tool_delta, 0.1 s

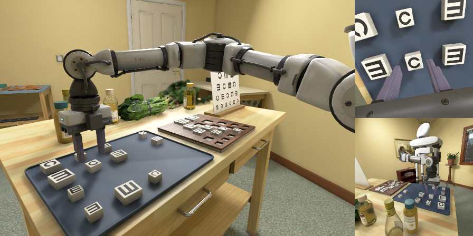R -221 236 455, 0 100 0, 62 0 78, 45. Base. Camera 288, 0 29 96, 100 -1 0

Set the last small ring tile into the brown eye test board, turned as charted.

R500500504500500500500
